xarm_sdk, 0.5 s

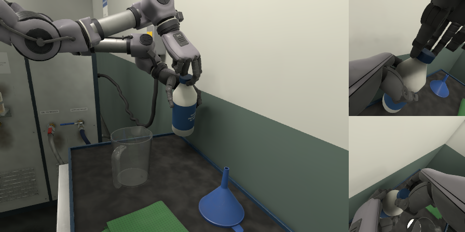R 690 -130 1261, 14 29 -95, 40 -89 -22, 28, tips 29 26 123, 23 71 125, 5 67 124, -12 43 55, -28 40 51. L 704 -105 1176, -10 -66 -75, -97 23 -7, 72, tips 16 -7 125, 25 -96 127, 5 -92 125, -15 -93 122, -37 -92 108. Camera 373 -718 1371, 41 85 -33, 91 -42 4
right.set_servo_cartesian([689.8, -129.8, 1260.8, -167.1, -13.9, 20.9])
right.set_gripper_position(248)
right.move_thumb(29.3, 25.6, 123.1)
right.move_index(22.6, 70.7, 125.1)
right.move_middle(5.0, 66.6, 124.2)
right.move_ring(-11.8, 42.8, 55.5)
right.move_little(-27.8, 40.3, 50.6)
left.set_servo_cartesian([703.6, -105.1, 1175.9, -174.8, -41.2, -106.6])
left.set_gripper_position(636)
left.move_thumb(16.1, -7.0, 124.8)
left.move_index(25.0, -96.1, 127.0)
left.move_middle(5.0, -91.6, 125.4)
left.move_ring(-14.9, -92.8, 122.0)
left.move_little(-37.4, -91.5, 108.2)

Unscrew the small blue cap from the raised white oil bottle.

right.set_servo_cartesian([690.7, -127.4, 1261.9, -169.0, -15.6, 31.9])
right.set_gripper_position(126)
right.move_thumb(15.7, 71.2, 99.5)
right.move_index(20.5, 43.0, 115.0)
right.move_middle(5.0, 41.8, 110.3)
right.move_ring(-11.6, 42.4, 56.0)
right.move_little(-27.4, 39.6, 51.3)
left.set_servo_cartesian([701.8, -102.2, 1178.3, -177.2, -40.8, -106.6])
left.set_gripper_position(503)
left.move_thumb(19.9, -55.0, 112.7)
left.move_index(26.0, -81.2, 129.0)
left.move_middle(4.0, -74.8, 123.5)
left.move_ring(-13.9, -84.3, 121.9)
left.move_little(-37.9, -91.6, 108.3)
